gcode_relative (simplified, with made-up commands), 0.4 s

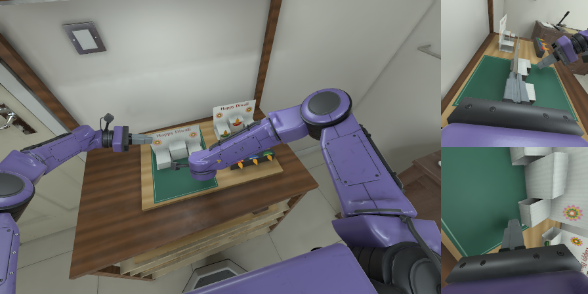R 533 -39 56, 58 2 -81, 81 3 58, 0. L 648 138 133, 3 -94 -34, -100 -3 0, 0. Base. Head -15 51. Camera 123 -19 666, 61 -16 -78, -26 -97 0

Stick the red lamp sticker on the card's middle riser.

T1 G91 G1 X-64.7 Y-42.6 Z7.9 A-2.4 B-15.8 C-5.0 S26.0
T2 G91 G1 X0.0 Y0.0 Z0.0 A0.0 B0.0 C0.0 S0.0
